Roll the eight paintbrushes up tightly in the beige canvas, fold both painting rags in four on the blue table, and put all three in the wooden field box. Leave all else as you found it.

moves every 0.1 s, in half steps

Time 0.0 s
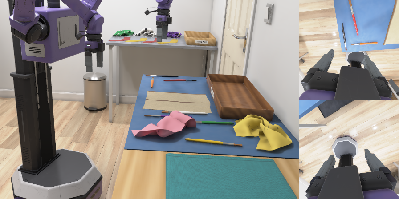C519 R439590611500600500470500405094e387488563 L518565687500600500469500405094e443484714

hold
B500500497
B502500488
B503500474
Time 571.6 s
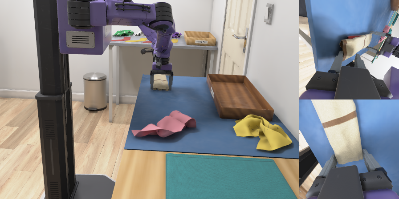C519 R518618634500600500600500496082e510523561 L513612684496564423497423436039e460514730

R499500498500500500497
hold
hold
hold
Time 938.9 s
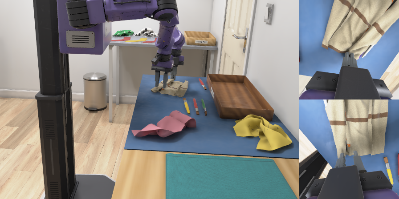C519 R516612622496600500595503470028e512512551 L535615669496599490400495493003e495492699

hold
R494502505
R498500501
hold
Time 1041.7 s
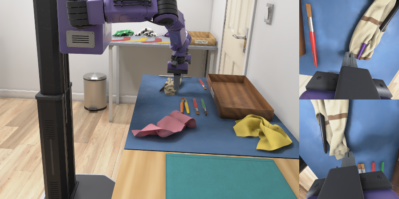C519 R535613617500600500600500492001e513516548 L545614670500599489400500505003e497495698

hold
hold
hold
hold
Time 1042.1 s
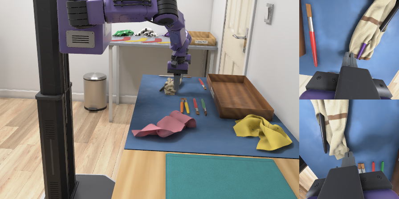C519 R535613617500600500600500492001e513516548 L545614670500599489400500505003e497495698

hold
hold
hold
hold
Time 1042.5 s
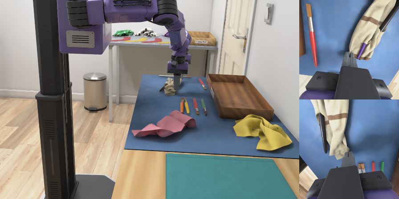C519 R535613617500600500600500492001e513516548 L545614670500599489400500505003e497495698

hold
hold
hold
hold
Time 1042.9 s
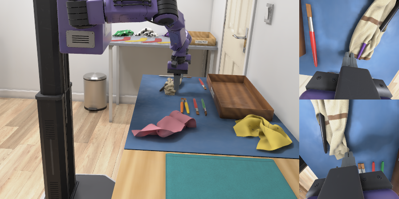C519 R535613617500600500600500492001e513516548 L545614670500599489400500505003e497495698

hold
hold
hold
hold
hold
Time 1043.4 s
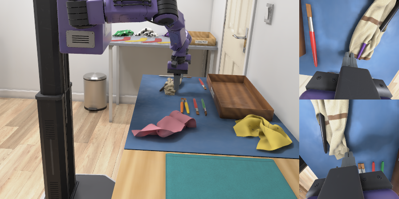C519 R535613617500600500600500492001e513516548 L545614670500599489400500505003e497495698

hold
hold
hold
hold
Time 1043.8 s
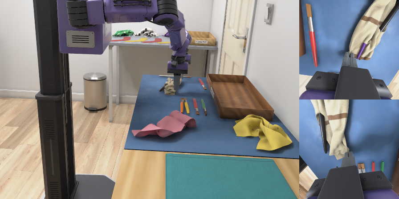C519 R535613617500600500600500492001e513516548 L545614670500599489400500505003e497495698

hold
hold
hold
hold
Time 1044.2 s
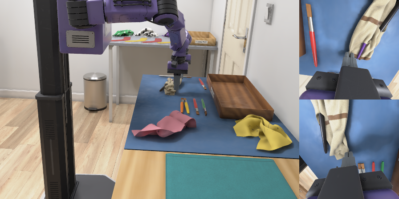C519 R535613617500600500600500492001e513516548 L545614670500599489400500505003e497495698

hold
hold
hold
hold
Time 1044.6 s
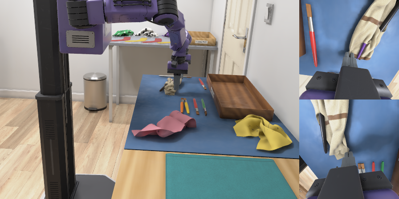C519 R535613617500600500600500492001e513516548 L545614670500599489400500505003e497495698

hold
hold
hold
hold
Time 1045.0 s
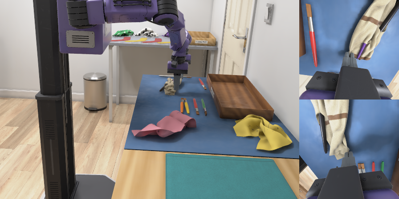C519 R535613617500600500600500492001e513516548 L545614670500599489400500505003e497495698

hold
hold
hold
hold
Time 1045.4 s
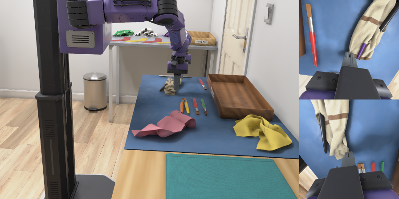C519 R535613617500600500600500492001e513516548 L545614670500599489400500505003e497495698

hold
R503504500500500500510
R504508499500500500517
R506508498
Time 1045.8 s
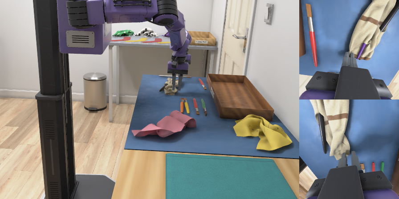C519 R536613617500600500600500492018e513516548 L545614670500599489400500505003e497495698

R507502496
R506494495
R500488494500502500500
R490480498500506500500
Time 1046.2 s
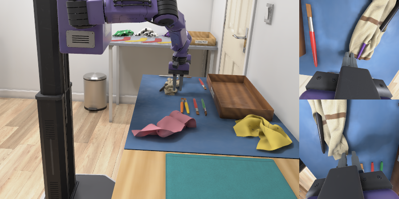C519 R536613617500600500600500492018e513516547 L545614670500599489400500505003e497495698

R479476500501508502500e501484489
R468476506501510502500
R462482512501510502500
R458488518500508500500
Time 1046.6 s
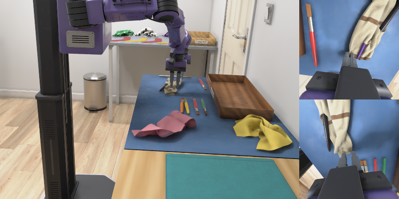C519 R532609617500600500599500486018e513513546 L545614670500599489400500505003e497495698

R455494521498508501500
R455498521498506501500
R456502522500508503500
R457504524501508502500e497502518
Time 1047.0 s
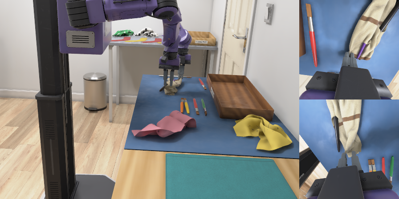C519 R524608621499600500598501482018e512510550 L545614670500599489400500505003e497495698

R460508524500508500500e497506524
R463514527500508500500e495506525
R467516526500508500503
R476516521501508502500
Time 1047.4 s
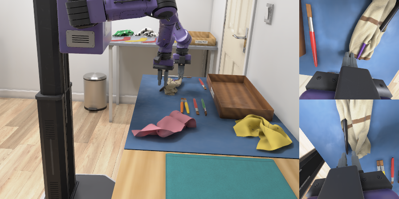C519 R519610624499600500598501478018e511511554 L545614670500599489400500505003e497495698

R486514515
R495510507
hold
hold
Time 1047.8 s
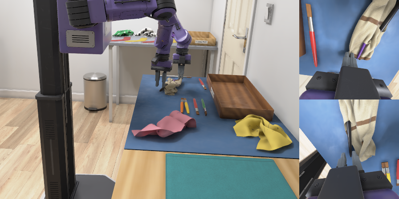C519 R516612627498600500597502475021e511512556 L545614670500599489400500505003e497495698

hold
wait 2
R502506499500504500500
R503514497500506500497
R502524496500510500500
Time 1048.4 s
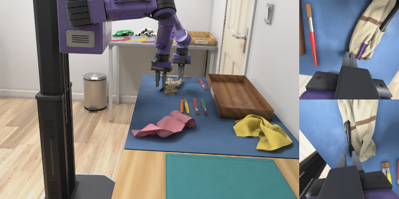C519 R516613627498600500597502474021e511513556 L545614670500599489400500505003e497495698

R502526496500510500500
R503526495500510500500
R505524496500510500500
hold
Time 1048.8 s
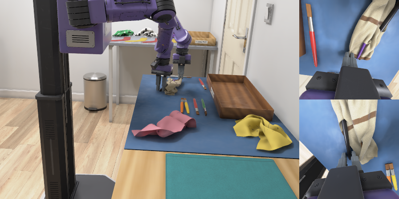C519 R517618626498600500595502468018e511515557 L545614670500599489400500505003e497495698

hold
R499502498
R499502498499500498493
hold
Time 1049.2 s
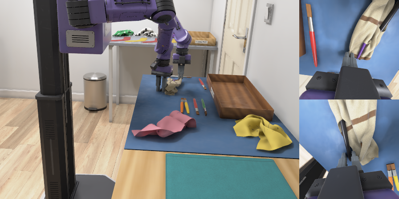C519 R517618626499600501594501466018e511515557 L545614670500599489400500505003e497495698

hold
hold
R499502498500500503496
hold
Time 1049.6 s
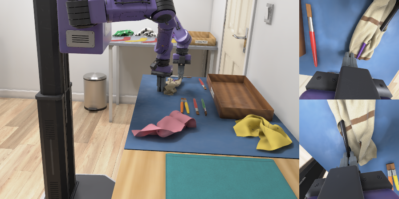C519 R517618626499600500594501466008e511515558 L545614670500599489400500505003e497495698

R500502500498500501497
R500502500500500500500
hold
hold
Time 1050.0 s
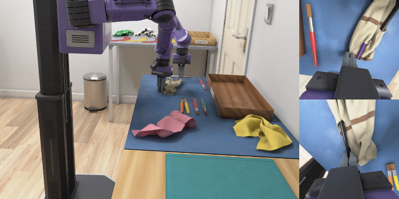C519 R517618626499600500594501466008e511515558 L545614670500599489400500505003e497495698

hold
R499502496
R498502491
R494502484
R492500478e506500479
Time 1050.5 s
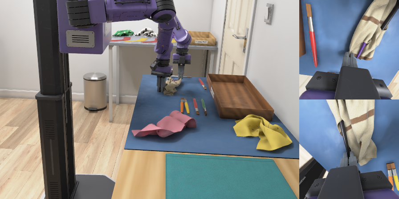C519 R517618625499600500594501466008e511514557 L545614670500599489400500505003e497495698

R489500472e506498476
R489500469e505490475
R490500467498498501500e503484479
R490500467e503484476
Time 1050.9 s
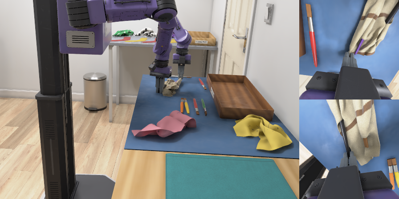C519 R515618620499600500594501466008e512513553 L545614670500599489400500505003e497495698

R490500467e503486476
R488500468e503490476
R490498467500500500500
R490498467
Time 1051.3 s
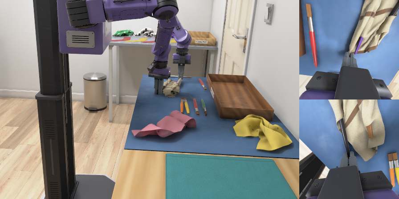C519 R513618615498600500594502467008e512511549 L545614670500599489400500505003e497495698

R490498467
R488498468
R488498468500498500500
R488498468 L500500500
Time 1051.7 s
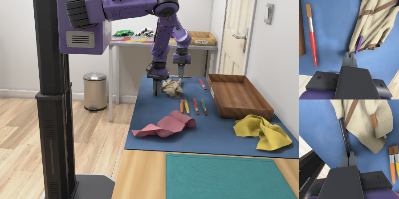C519 R512618609499600500595501467008e512508545 L545614670500599489400500505003e497495699

R489500469
R491500471
R493500477e501498480
R494500484
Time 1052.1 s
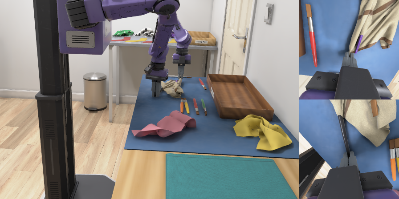C519 R510618605499600500595501468008e512506542 L545614669500599489400500505003e497495698

hold
hold
hold
hold
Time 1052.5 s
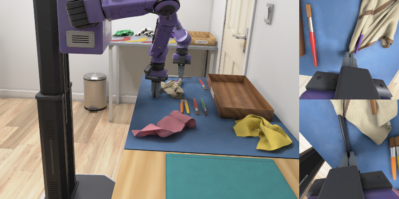C519 R510618604499600500595501468008e513507541 L545614669500599489400500505003e497495698

hold
hold
hold
hold
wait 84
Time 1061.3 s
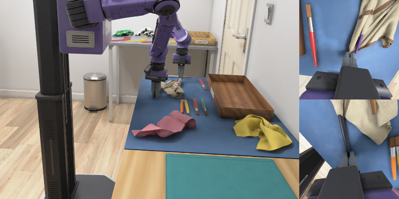C519 R510618604499600500595501468008e513507541 L545614669500599489400500505003e497495698

hold
hold
hold
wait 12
R499498496
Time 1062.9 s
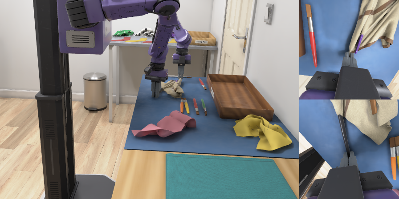C519 R510618604499600500595501468008e513507541 L545614669500599489400500505003e497495698

R498498491
R495498486500498500500
R494500478
R492500473500496500500
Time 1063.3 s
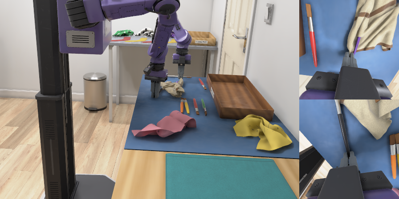C519 R510618601499600500595501469008e513506539 L545614670500599489400500505003e497495698

R492500470
R492498470498496501500
R494498468498496501500
R494498468
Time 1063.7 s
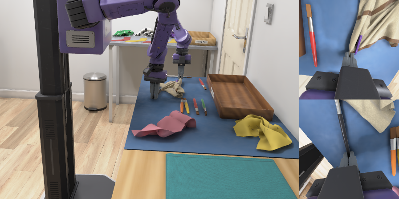C519 R508618596498600500596502471008e512504536 L545614670500599489400500505003e497495698

R494500468500496500500e498494473
R492500470500496500500e498498470
R494498468500496500500
R492498470
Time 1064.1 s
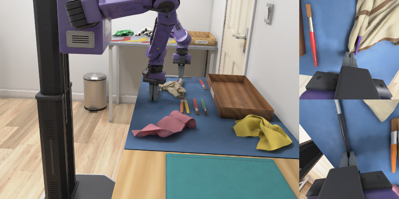C519 R507618591498600500596502472008e512504531 L545614670500599489400500505003e497495698

R494498468500498500500
R493500471500496500500
R495500473
R494500478
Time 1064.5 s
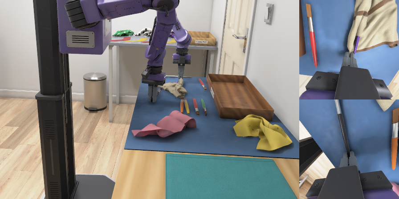C519 R506617586498600500597502474008e511502527 L545614670500599489400500505003e497495698

R497500484
R498500491
hold
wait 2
R500498497500496500500
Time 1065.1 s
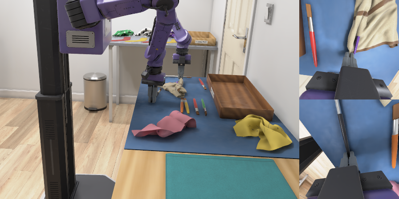C519 R506617584498600500597502474008e511502526 L545614670500599489400500505003e497495698

R502494493500494500500
R504488486500488500500
R507484481497484500500
R510480475497478500500
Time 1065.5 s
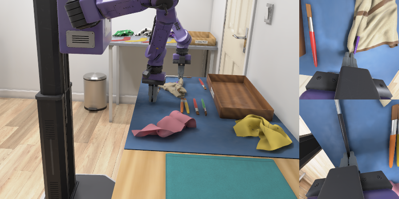C519 R507616582498600500598502480008e510500524 L545614670500599489400500505003e497495698

R513480473497476500500e491490468
R515480471497476500500e490494464
R516484470498476501500e490496467
R521490466496480501500e491498471
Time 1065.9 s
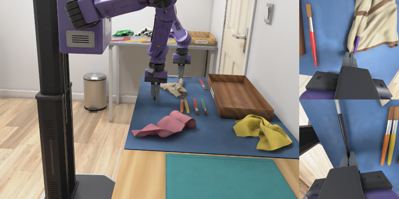C519 R509613578499600498600501492008e508499519 L545614670500599489400500505003e497495698

R525494462496484501500
R535498459
R543500455498498501500
R549502452500504500500
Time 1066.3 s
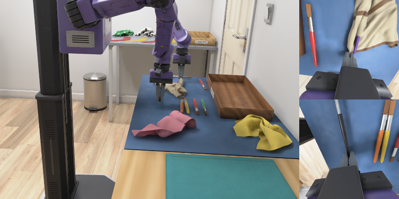C519 R514612572498600496600502501008e507499513 L545614670500599489400500505003e497495698

R550504451499506498500
R550506451499508498500
R546508452497506500500
R531518457494506500500e496516480
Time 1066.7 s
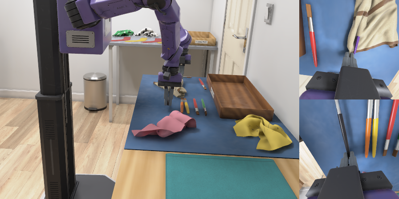C519 R523613563498600496600502497008e505500508 L545614670500599489400500505003e497495698

R518530463492504499500
R506532476
R501526486494500500506
hold
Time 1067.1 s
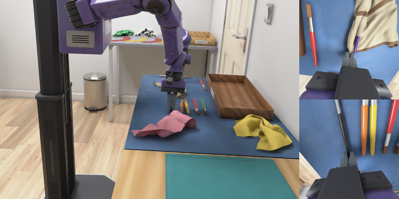C519 R525617558498600492600502495010e506503507 L545614670500599489400500505003e497495698

R500506497499500498510
R500502500500500500500
R500500500
R500494500
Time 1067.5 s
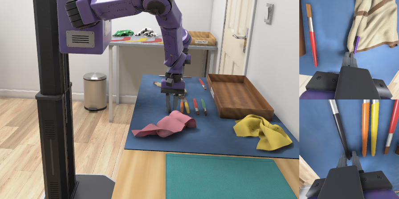C519 R525618558498600491600502496020e506503508 L545614670500599489400500505003e497495698

R500486500
R500476506502500499500
R501466513
R501460528503500500500
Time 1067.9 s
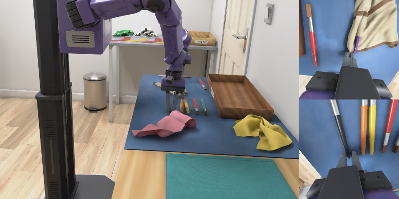C519 R525615558498600492600501496020e505501507 L545614670500599489400500505003e497495698

R501458541503500500500
R502462554504500499500e504486520
R503468561504500499503
R503474564
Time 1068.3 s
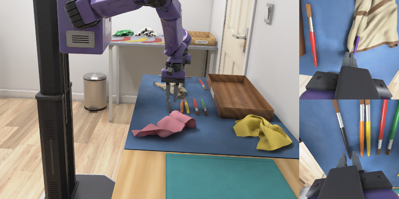C519 R526608566499600494600501496023e505498510 L545614670500599489400500505003e497495698

R503480564
R502482567503500500500
R502486567
R502488570e514504543
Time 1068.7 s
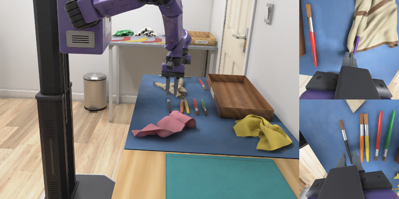C519 R526605578499600495600501496023e508497518 L545614670500599489400500505003e497495698

R504492568503500497500
R502494570
R504496568504500499500
R502498570
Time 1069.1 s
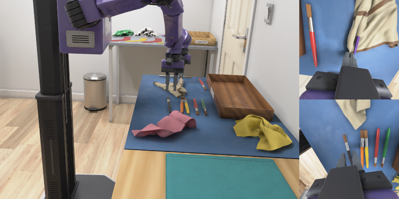C519 R527604589500600496600500496023e510498527 L545614670500599489400500505003e497495698

R502500570503500500500e509516547
R504502568504500499500
R504504565
R504508560504500499500
